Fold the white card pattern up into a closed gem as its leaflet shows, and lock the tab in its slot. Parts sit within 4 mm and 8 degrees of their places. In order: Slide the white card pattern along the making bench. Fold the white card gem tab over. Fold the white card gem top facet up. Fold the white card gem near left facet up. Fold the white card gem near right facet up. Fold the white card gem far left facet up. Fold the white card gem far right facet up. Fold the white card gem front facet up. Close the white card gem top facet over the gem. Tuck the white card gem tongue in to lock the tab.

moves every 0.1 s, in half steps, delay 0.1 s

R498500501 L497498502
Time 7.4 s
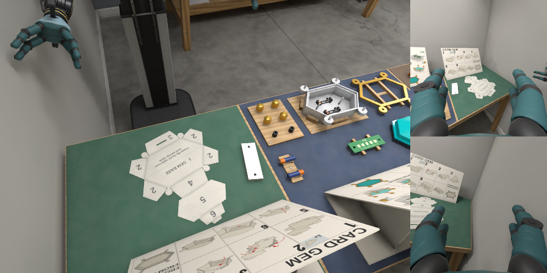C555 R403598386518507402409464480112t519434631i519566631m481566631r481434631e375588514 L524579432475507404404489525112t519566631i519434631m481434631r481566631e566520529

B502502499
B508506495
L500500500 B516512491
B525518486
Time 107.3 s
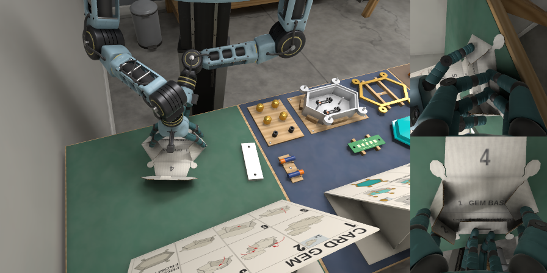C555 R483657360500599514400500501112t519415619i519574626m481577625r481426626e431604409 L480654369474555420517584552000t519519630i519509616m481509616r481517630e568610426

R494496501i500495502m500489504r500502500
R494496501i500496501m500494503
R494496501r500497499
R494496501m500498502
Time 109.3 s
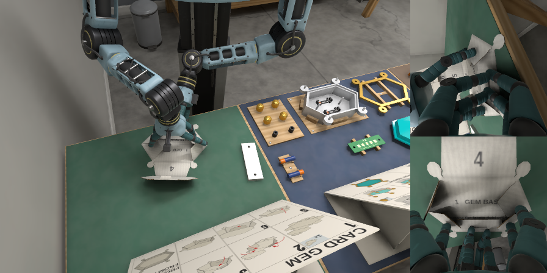C555 R481655359500599514400500501112t519404612i519572629m481561634r481439633e430604409 L480654369474555420517584552000t519519630i519509616m481509616r481517630e568610426

Ri500507496m500505497
Rm500505497r500500501
Ri500501500m500503497
Ri500502499m500500499r500501501
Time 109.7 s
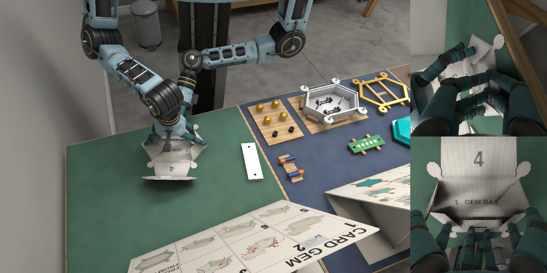C555 R481655359500599514400500501112t519407615i519583622m481564632r481440633e430604409 L480654369474555420517584552000t519519630i519509616m481509616r481517630e568610426

Ri500503498m500496501r500501501
Ri500503498m500493504
Ri500503498m500494504r500501500
Ri500503498m500494503
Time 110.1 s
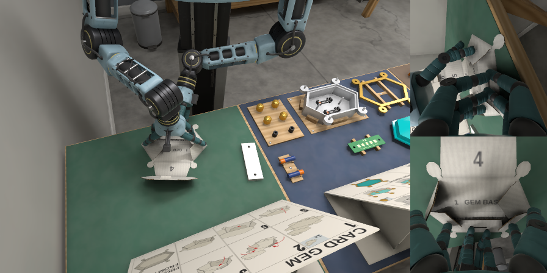C555 R481655359500599514400500501112t519407615i519586621m481564631r481440634e430604409 L480654369474555420517584552000t519519630i519509616m481509616r481517630e568610426

R499500503498500501500i500503497m500493503r500497498
R500504509491500500500i500503497m500493503r500500499
R502506515484500500500
R502506515486500499500i500501500r500501500
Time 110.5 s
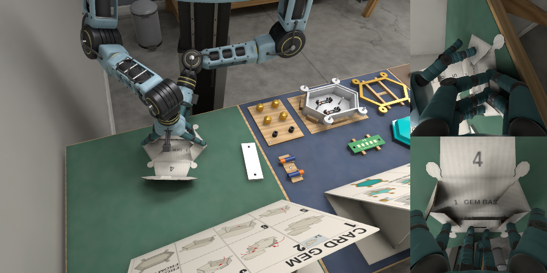C555 R480655360500599513400500501112t519407615i519589618m481561634r481439633e430604409 L480654369474555420517584552000t519519630i519509616m481509616r481517630e568610426

Ri500499501m500497500
Ri500499501m500502498r500500501
Ri500501500m500505497
Rm500503497r500502502
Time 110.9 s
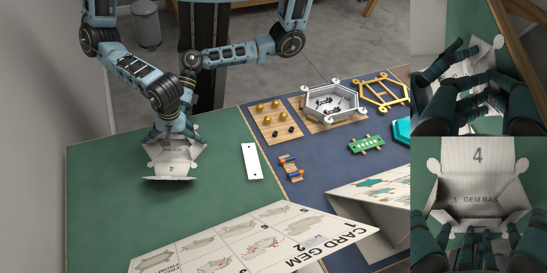C555 R481656361500600507400499501112t519407615i519590618m481563633r481440633e428605412 L480654369474555420517584552000t519519630i519509616m481509616r481517630e568610426

Rm500500499
R501500502500500500500m500495501r500502501 L501500502
Rm500491504r500502500
Rm500492504r500497498
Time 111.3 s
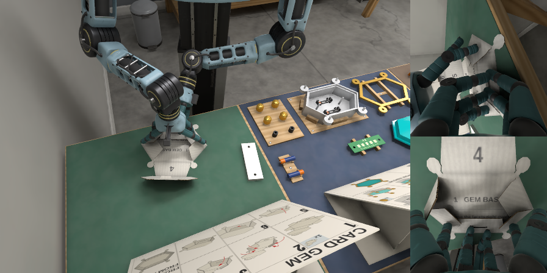C555 R481656361500600507400500501112t519407615i519591616m481565630r481440634e428605412 L480654369474555420517584552000t519519630i519509616m481509616r481517630e568610426

Rm500494503r500494496
Rm500494503
Rm500492503r500500499
Rm500491503r500503501
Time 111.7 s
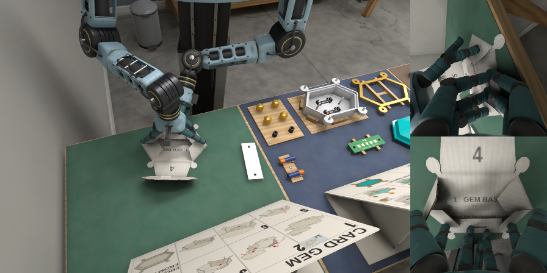C555 R480656361500600507400500501112t519407615i519591616m481563632r481436631e428605412 L480654369474555420517584552000t519520631i519510616m481509616r481517630e568610426

Rm500490503r500505502 L502504503
R503502501m500489503r500506503
R504502503495500498500m500490502r500506503
R504504507490500499500m500492502r500506503 L502504503
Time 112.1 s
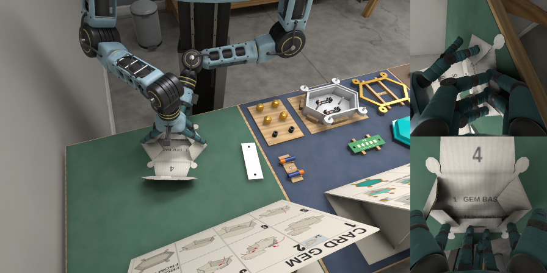C555 R480656361499600507400499501112t519407615i519591616m481562633r481439632e428605412 L480654369474554420517584552000t519519631i519510616m481509616r481517630e568610426

R503506510487500498500m500493501r500505503
R502506512487500498500 L502502503
Rm500491502r500503501 L502496503500504500500
Rm500490503r500501499 L504490503500510500500
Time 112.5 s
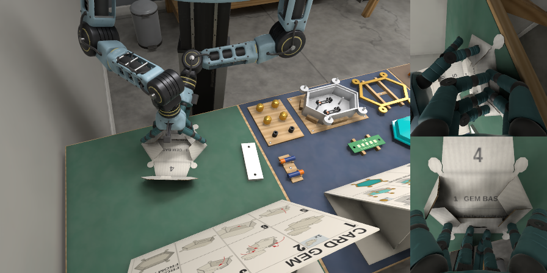C555 R481656362500600501400500501112t519407615i519591616m481563632r481441635e426605414 L480654369474554420517584552000t519519630i519510616m481509616r481517630e568610426

Rm500489503r500494496 L505484502500514500500
Rm500489504 L506480506500512500500
L505480525500508500500
Rm500498501r500504502 L501486531
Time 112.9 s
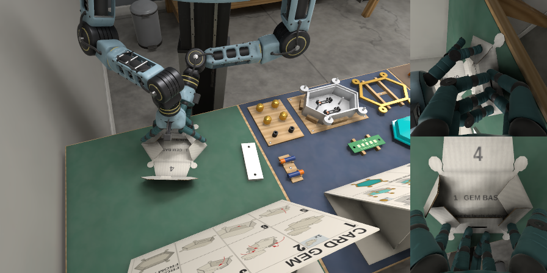C555 R481656362500600500400500500112t519407615i519591616m481562632r481437632e426605415 L481652369469555422520584551000t519521631i519510616m481509616r481519631e572609425

R502506503m500497501r500508504 L501492527
Rm500496501r500507503
Rm500493502r500509503
Rm500490503r500511503
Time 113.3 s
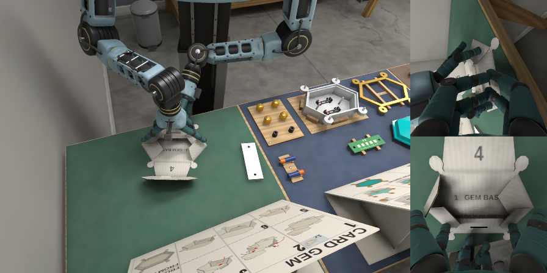C555 R481656362500600500400500500112t519407615i519591616m481564632r481438633e426605415 L481650373468555423521584551000t519521631i519510616m481510616r481519631e573609426

R501500502500500500500m500488504r500512503
hold
hold
hold
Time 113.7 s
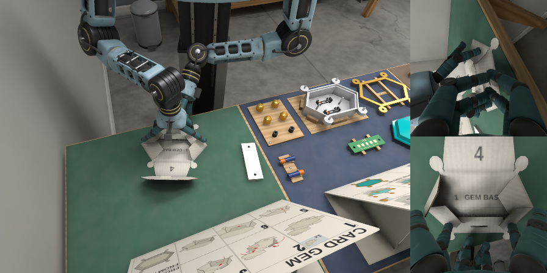C555 R481656362499600500400499500112t519407615i519591616m481563632r481442634e426605415 L481650374468555423521584551000t519521631i519510616m481510616r481519631e573609427

R501502502
L502500499
R499506503 L501502486
R499510503499502498500 L501506474
L500500491
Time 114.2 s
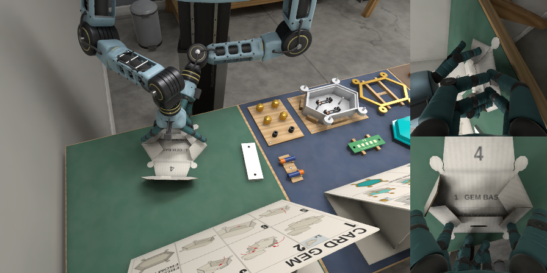C555 R481656362500600500400500500112t519407615i519591616m481562633r481443635e426605415 L481650372468555422521584551000t519521631i519510616m481510616r481519631e573609426

R499510503m500498500r500495498 L500494521
Rm500497500r500492497 L501486547
Rr500489495 L502486556
Rm500494501r500490496 L502488545
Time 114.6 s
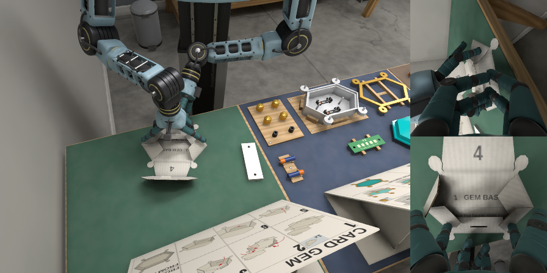C555 R481656362500600500400500501112t519407615i519591616m481563632r481439633e426605415 L481649375468555423521584551000t519521631i519510616m481510616r481519631e573609427

Rm500492503r500495498
Rm500490504r500503502
Rm500493503r500510504
Rm500493503r500511504
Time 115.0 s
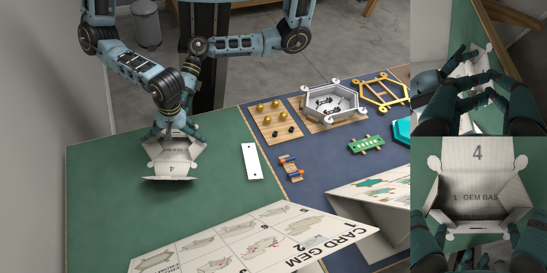C555 R481656362499600500400499501112t519407615i519591616m481563632r481433631e426605415 L481648380468555423521584551000t519521631i519510616m481510616r481519631e574609430

Rm500492503r500511504
hold
Rm500490504
Rm500488504
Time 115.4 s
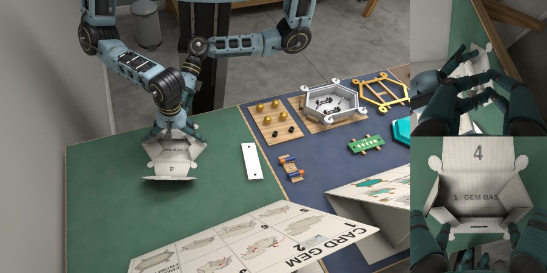C555 R481656362499600500400499501112t519407615i519591616m481564632r481439633e426605415 L481648380468555423521584551000t519521631i519510616m481510616r481519631e574609430

Rm500487504
L499502494
L499506473
L498510455
L497512442e494500464
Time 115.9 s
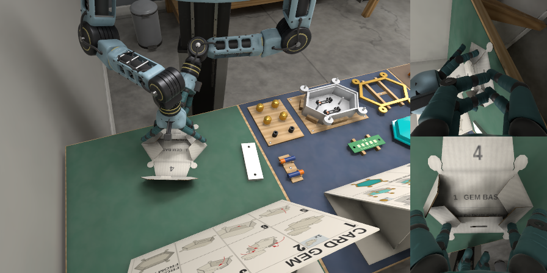C555 R481656362499600500400499501112t519407615i519591616m481563633r481439633e426605415 L481649378468555422521584551000t519521631i519510616m481510616r481519631e574609430

L497514446
L499514462
L501516481500502500500
L501516493
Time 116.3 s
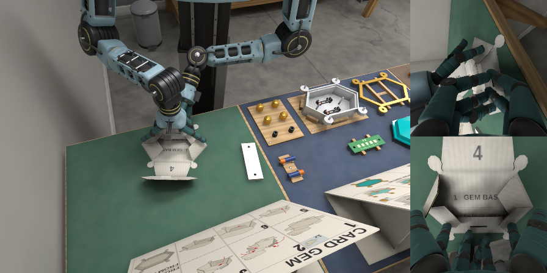C555 R481656362499600500400499501112t519407615i519591616m481563633r481439633e426605415 L480651370468555422521584550000t519521631i519510616m481510616r481519631e572609425

L503516496
L501516497
R500506500501500497500 L501512497
R501506497505500497500 L501510497
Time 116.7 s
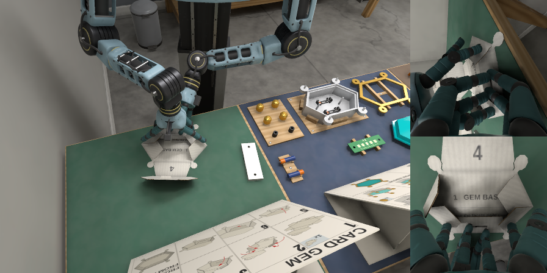C555 R481656362499600500400499501112t519407615i519591616m481563633r481439633e426605415 L481654369468554422521584550000t519521631i519510616m481510616r481518631e572609424

R501504493508500498500
R500502488510500497500
R500500484511500496500 Lr500504501
R500498479516500496500
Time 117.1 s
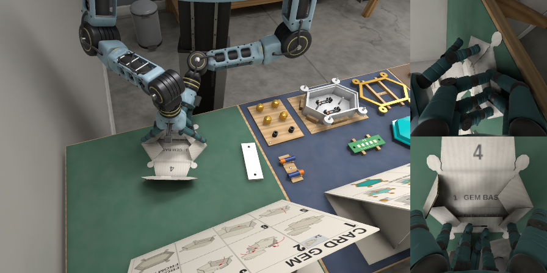C555 R481656362499600504400499501112t519407615i519591616m481562633r481440634e427605413 L481654369468554423521584550000t519519630i519510616m481509616r481516630e572609424

R500498479517500497500m500499499
Rm500501498
R501498493m500503497
hold
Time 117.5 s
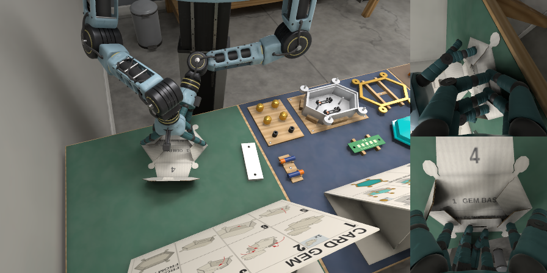C555 R481656360500599513400500501112t519407615i519591616m481562632r481443635e430604409 L481654368468554423521584550000t519519630i519510616m481509616r481516630e572609424

Rm500501500
R500500500500500500500m500498502
Rm500494503
Rm500494503
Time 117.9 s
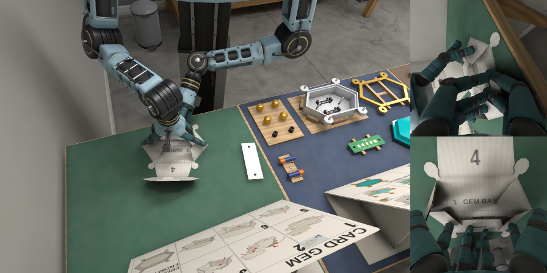C555 R481655359500599513400500501112t519407615i519591616m481564631r481444635e430604409 L481654368468554423521584550000t519519630i519510616m481509616r481516630e572609424

Rm500494503
Rm500494503
hold
L500500500
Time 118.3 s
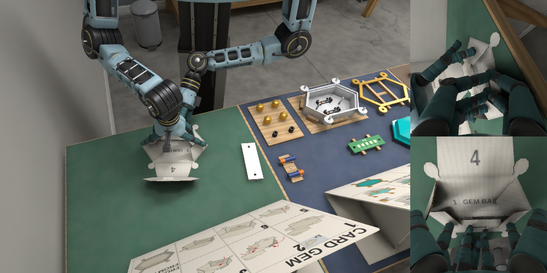C555 R481655359500599514400500501112t519407615i519591616m481561634r481444635e430604409 L481654368468554423521584550000t519519630i519510616m481509616r481516630e572609424

Rm500497500
Rm500502498
Rm500506496
hold
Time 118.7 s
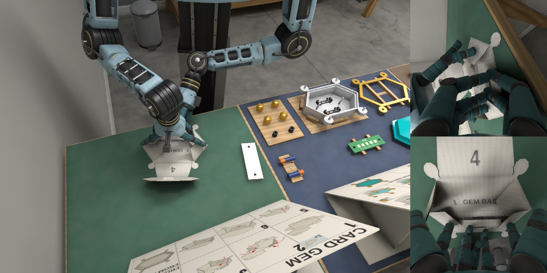C555 R481655359500599514400500501112t519407615i519591616m481562633r481444635e430604409 L481654368468555423521584550000t519520631i519510616m481509616r481517630e572609424

Rm500503497
R499502507493500499500m500498500 L501506502
R501504513487500501500m500493503 L501510502
R499502507494500501500m500494503
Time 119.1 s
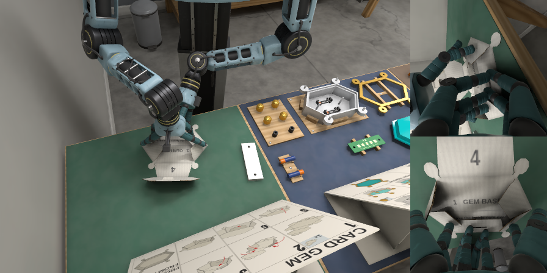C555 R481655359500599513400500501112t519407615i519591616m481566630r481444635e430604409 L481654368468554423521584550000t519520631i519510616m481509616r481517630e572609424

R499498498504500500500m500494503
R500498491511500499500m500494503
R501498493m500494503
Rm500494503
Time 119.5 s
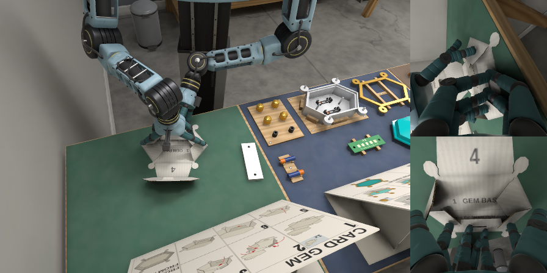C555 R481655359501599513400500501112t519407615i519591616m481561633r481444635e430604410 L481654368468554422521584550000t519518630i519510616m481508616r481516630e572609424

hold
Rm500496502
Rm500497501
Rm500498499
Rm500504497
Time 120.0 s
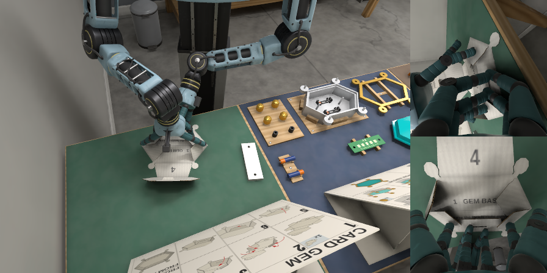C555 R481655359501599514400500501112t519407615i519591616m481560634r481444635e430604409 L481654368468554422521584550000t519518630i519510616m481508616r481516630e572609424

R500500500m500506496 L500500500
Rm500504497
Rm500501499
Rm500497502
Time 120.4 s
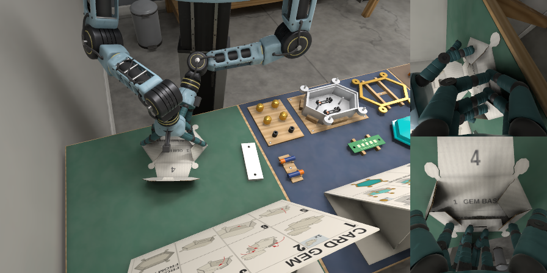C555 R481655359501599514400501501112t519407615i519591616m481565630r481444635e430604409 L481654368468555423521584550000t519519630i519510616m481509616r481516630e572609424

Rm500494503
R499500503498500501500m500494503
R500502509492500502500m500494503 L501506502
R501504513488500502500m500494503 L501510502
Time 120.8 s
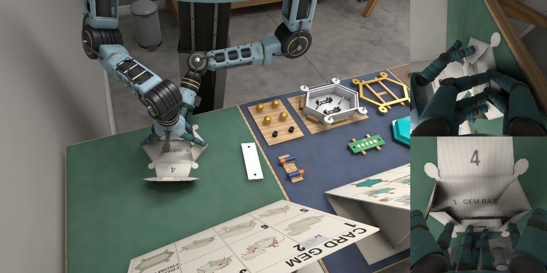C555 R481655359501599514400501501112t519407615i519591616m481563632r481444635e430604409 L481654368468555423521584550000t519520631i519510616m481509616r481517630e572609424

R501502506496500500500m500494503
R501500497506500499500
R500498491509500500500
Rm500497500 L500508500500500500500
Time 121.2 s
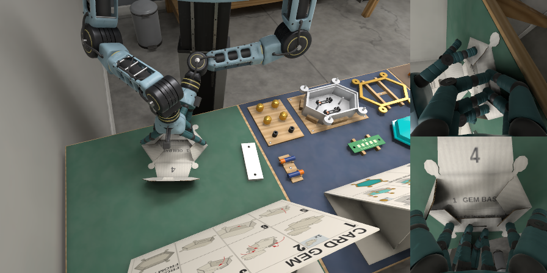C555 R481655360500599511400500501112t519407615i519591616m481560634r481444635e430604410 L481654368468554422521584550000t519518630i519510616m481508616r481516630e572609424

Rm500503498
R500500500m500506496
hold
Rm500504497
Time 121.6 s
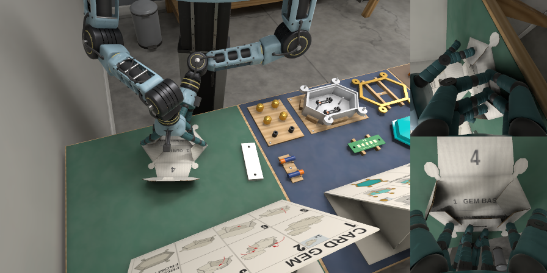C555 R481655359500599513400500501112t519407615i519591616m481562633r481444635e431604409 L481654368468554422521584550000t519518630i519509616m481508616r481515630e572609424

Rm500501499
Rm500497502
R497502499m500494503
Rm500494503
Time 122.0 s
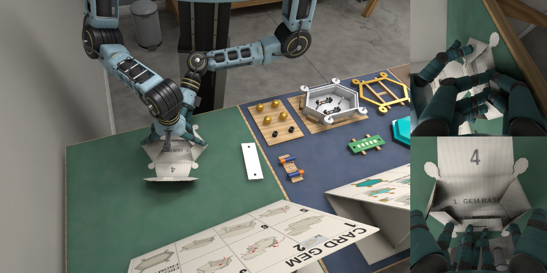C555 R481655359500599513400500501112t519407615i519591616m481565630r481444635e431604409 L481654368468554422521584550000t519518630i519509616m481508616r481515630e572609424

Rm500494503
R500500500m500494503
Rm500494503
Rm500494503
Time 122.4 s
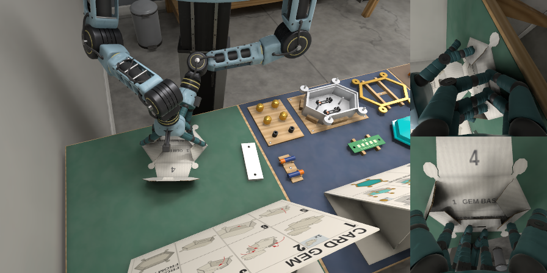C555 R480655359500599513400500501112t519407615i519591616m481562633r481444635e430604409 L481654368468554422521584550000t519518630i519509616m481508616r481515630e572609424

Rm500494502
R500500500502500499500m500496500r500490496
Rm500503498r500484494
Rm500506496r500484493
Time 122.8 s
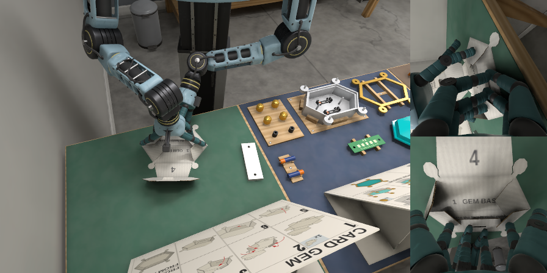C555 R480655359500599514400500501112t519407615i519591616m481560634r481443634e430604409 L481654368468554422521584550000t519518630i519509616m481508616r481515630e572609424

R500502500500500500500r500484492
Rm500504497r500485491
Rm500500499r500485491
Rm500496502r500488492
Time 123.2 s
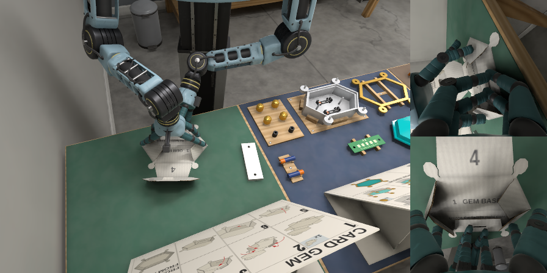C555 R480655359500599514400500501112t519407615i519591616m481565630r481423625e431604409 L481654368468554422521584550000t519518630i519509616m481508616r481515630e572609424

Rm500494503r500491493
Rm500494503r500493494
Rm500494503
Rm500494503r500498498
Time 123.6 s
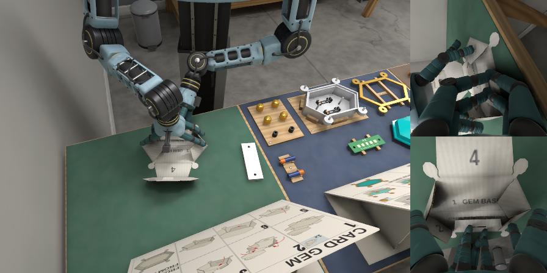C555 R480655359500599514400500501112t519407615i519591616m481563632r481410617e431604409 L481654368468554422521584550000t519518630i519509616m481508616r481515630e572609424

Rm500494503
Rm500494503
hold
Rm500495501
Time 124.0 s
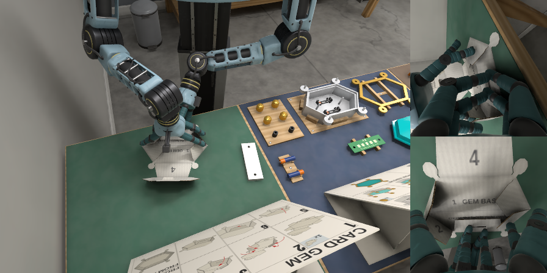C555 R480655359500599514400500501112t519407615i519591616m481561634r481409616e431604409 L481654368468554422521584550000t519518630i519509616m481508616r481515630e572609424

Rm500499499
Rt500509507m500504497
Rt500519513m500506496
Rt500519512
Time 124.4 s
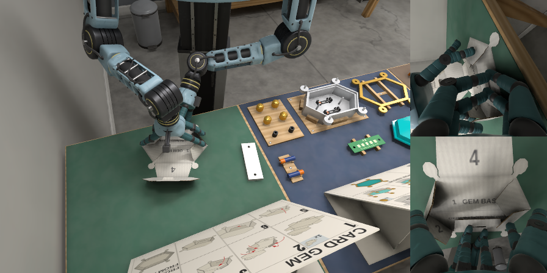C555 R480655359500599514400500501112t519409616i519591616m481561633r481409616e431604409 L481654368468554422521584550000t519518630i519509616m481508616r481515630e572609424

Rt500518509m500502499
Rt500519507m500498501
Rt500519505m500494503
Rt500517503m500494503
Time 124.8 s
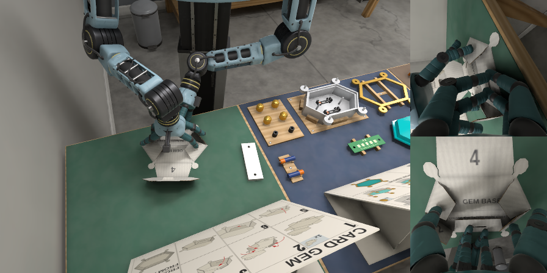C555 R480655359500599514400500501112t519433630i519591616m481565630r481409616e431604409 L481654368468554422521584550000t519518630i519509616m481508616r481515630e572609424

Rt500512500m500494503
Rt500507498m500494503
Rt500499497m500494503
Rt500489497m500493503
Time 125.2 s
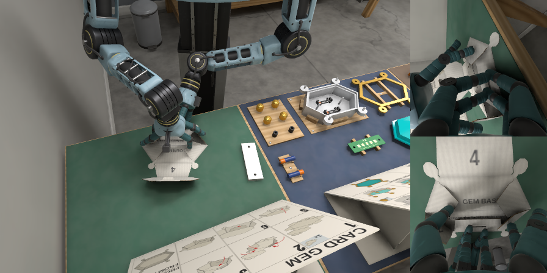C555 R480655359500599514400500501112t519450632i519591616m481562633r481409616e431604409 L481654368468554422521584550000t519518630i519509616m481508616r481515630e572609424

Rt500489499
Rt500494500m500495501
Rt500499501m500500499
Rm500505497r500503503
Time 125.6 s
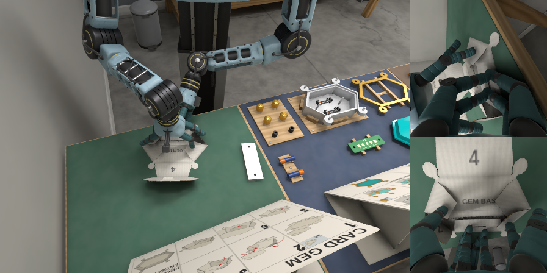C555 R480655359500599514400500501112t519440630i519591616m481560634r481409616e431604409 L481654368468554422521584550000t519518630i519509616m481508616r481515630e572609424

Rt500501501m500506496r500511508
Rm500505496r500514510
Rm500502498r500515509
Rm500498501r500513508
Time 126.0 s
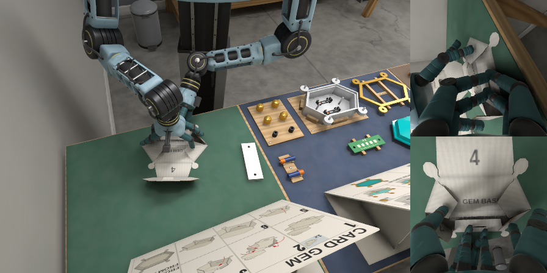C555 R480655359500599514400500501112t519441631i519591616m481565631r481417622e431604409 L481654368468554422521584550000t519518630i519509616m481508616r481515630e572609424

Rm500494504r500511506
hold
Rm500494503
Rm500493503
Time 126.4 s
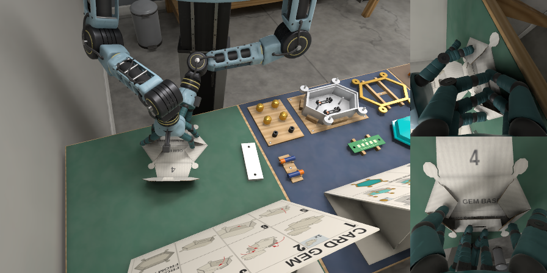C555 R480655359500599514400500501112t519441631i519591616m481564632r481430629e431604409 L481654368468554422521584550000t519518630i519509616m481508616r481515630e572609424

Rm500492503
Rm500492503
hold
Rm500495501
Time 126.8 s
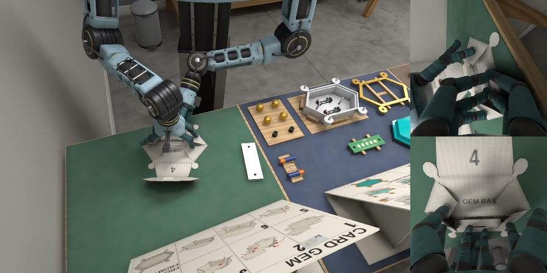C555 R480655359500599514400500501112t519441631i519591616m481560634r481431630e431604409 L481654368468554422521584550000t519518630i519509616m481508616r481515630e572609424

Rm500498499
Rm500503498
Rt500491499i500502498m500501500r500503501
R500500500t500484495m500498502
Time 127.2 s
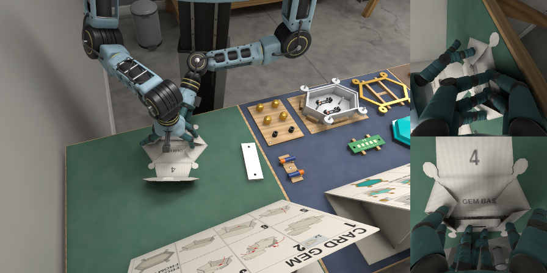C555 R480655359500599514400500501112t519441631i519591616m481560633r481431630e431604409 L481654368468554422521584550000t519518630i519509616m481508616r481515630e572609424

Rt500477490i500502498m500494503r500503500
Rt500479488m500494503
Rt500484490
Rt500490493m500496502r500503500
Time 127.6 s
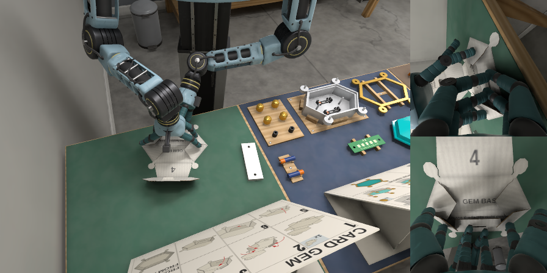C555 R480655359500599514400500501112t519418622i519593615m481560634r481433630e431604409 L481654368468554422521584550000t519518630i519509616m481508616r481515630e572609424

Rm500497501r500505501
Rm500499500r500507502
Rm500503498r500510502
hold
